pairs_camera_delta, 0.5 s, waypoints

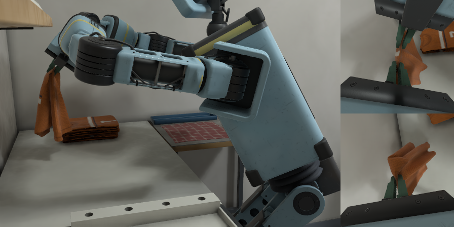R -410 -156 1293, -55 82 -14, 75 56 35, 7. L -391 -142 1227, -63 47 62, 76 56 34, 7. Base. Camera 1251, -1 -97 -23

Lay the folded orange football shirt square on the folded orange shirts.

R: position x=-89 y=-40 z=+166 rotation rx=-0.4 ry=-0.1 rz=+14.1 grip=+1 | L: position x=-90 y=-38 z=+166 rotation rx=-0.4 ry=-0.6 rz=+14.1 grip=-1 | base forward=+0 left=+0 turn_left=+0.0
